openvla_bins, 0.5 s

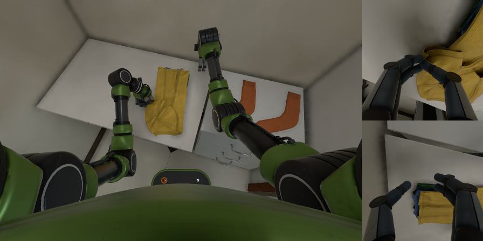R 112 -317 877, 0 40 92, 1 92 -40, 46, tips 0 -32 145, 12 31 146, -12 31 146. L -197 -94 858, -6 39 92, 99 -11 11, 0, tips 0 4 142, 12 -6 145, -12 -6 145. Base. Camera 1572, 0 -40 -92

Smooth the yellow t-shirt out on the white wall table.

128 128 128 128 128 128 93 128 128 128 128 128 128 128 128 128 149 136 94 130 120 155 0 128 127 128 128 129 128 128 129 128 128 128 128
